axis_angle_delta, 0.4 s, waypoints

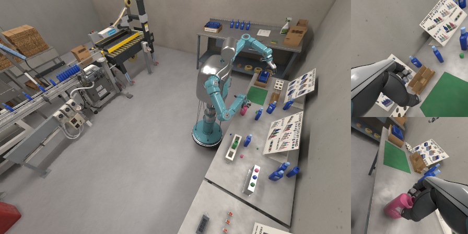R 364 -19 106, 0 0 -100, 65 76 0, 29, tips 15 24 124, 21 68 125, 4 68 125. L 454 382 308, 0 0 -100, -97 26 0, 48, tips 15 -15 124, 21 -78 125, 4 -78 125. Base. Camera 361 -1279 1308, -38 51 -77, 85 52 -7

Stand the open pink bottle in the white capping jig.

right position: 0.1 -0.3 6.5; rotation: 0.75 -0.65 -0.10 0.1; gripper: 1.4; thumb: 0.1 1.4 -0.3; index: 0.0 -1.1 -0.3; middle: 0.0 -0.7 -0.2
left position: 0.0 0.0 0.0; gripper: 4.8; thumb: 0.0 0.0 0.0; index: 0.0 0.0 0.0
base: 0.0 0.0 0.0
